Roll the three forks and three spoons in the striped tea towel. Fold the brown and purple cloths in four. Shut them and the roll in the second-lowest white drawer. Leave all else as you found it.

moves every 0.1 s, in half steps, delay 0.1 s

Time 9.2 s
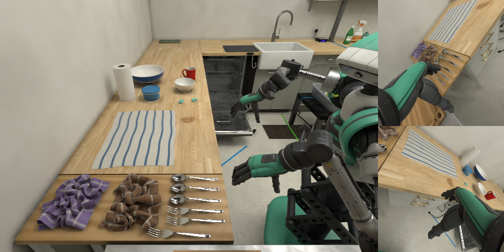C535 R561629449500600500409500542096t515488623i521606624m504606625r487607622l472604602e628596510 L547627351500600500591500458096t515512623i521394624m504394625r487393622l472396602e619637311

hold
B501500501
B504499503
B509497506
B514495509
B519494512
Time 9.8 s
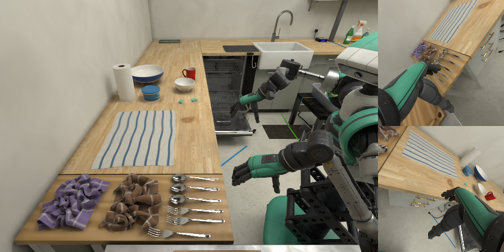C535 R560629448499600500409499542096t515488623i521606624m504606625r487607622l472604602e626596511 L547626351500600500591500459096t515512623i521394624m504394625r487393622l472396602e619637311

L497500503 B523493516
B527492519
B531490521
B534489523
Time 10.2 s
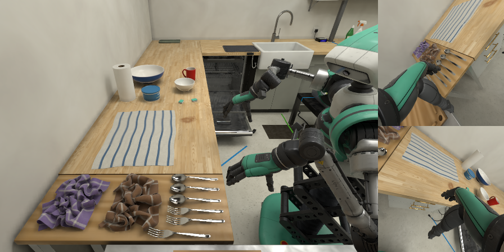C535 R551629450500600500407500538096t515488623i521606624m504606625r487607622l472604602e615596515 L542627352500600500593500463096t515512623i521394624m504394625r487393622l472396602e616637315

B537489525
B540488526
B542487528
B543487529
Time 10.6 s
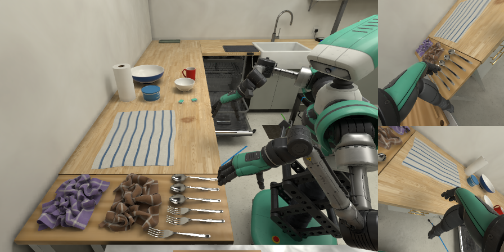C535 R537629452500600500405500531096t515488623i521606624m504606625r487607622l472604602e596596521 L535626353500600500595500470096t515512623i521394624m504394625r487393622l472396602e612637322

B545487530
B546487530
B545487531
B544487530
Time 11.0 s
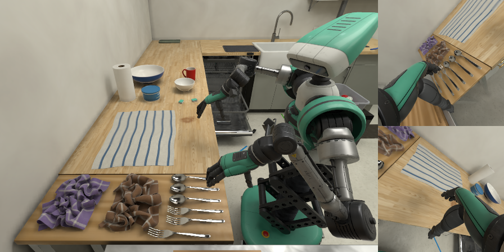C535 R520629452500600500403500523096t515488623i521606624m504606625r487607622l472604602e573596526 L526626353500600500598500478096t515512623i521394624m504394625r487393622l472396602e605637329

B544487529
B543487528
B540488527
B537489525
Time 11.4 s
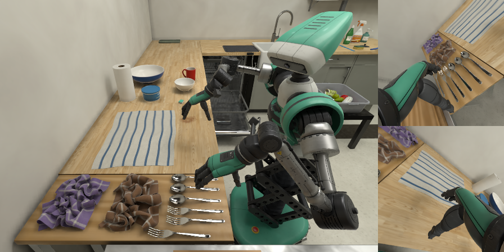C535 R503629450500600500401500514096t515488623i521606624m504606625r487607622l472604602e549596528 L517626353500600500599500486096t515512623i521394624m504394625r487393622l472396602e599637335

B535490523
B532490521
B527491519
B523493516
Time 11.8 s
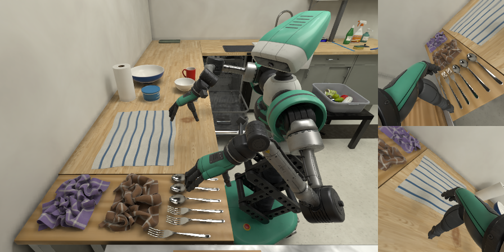C535 R489629448500600500400500507096t515488623i521606624m504606625r487607622l472604602e530596529 L510627352500600500600500493096t515512623i521394624m504394625r487393622l472396602e593637340

B519494513
B515495510
B510497507
B505499504
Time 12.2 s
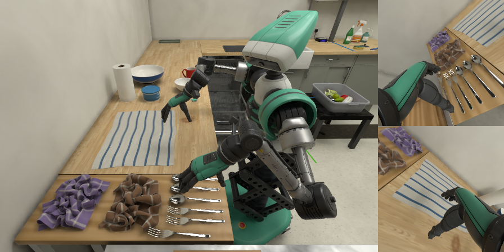C535 R481629446500600500400500503096t515488623i521606624m504606625r487607622l472604602e519596529 L507627351500600500600500497096t515512623i521394624m504394625r487393622l472396602e589637342

hold
hold
hold
hold
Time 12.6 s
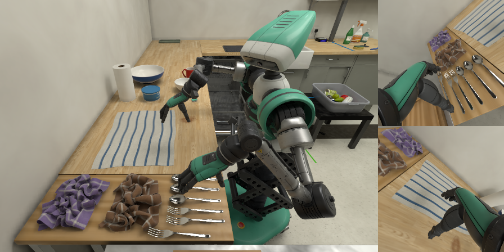C535 R481629446500600500400500503096t515488623i521606624m504606625r487607622l472604602e518596529 L507627351500600500600500498096t515512623i521394624m504394625r487393622l472396602e589637343

R499500501
hold
hold
hold
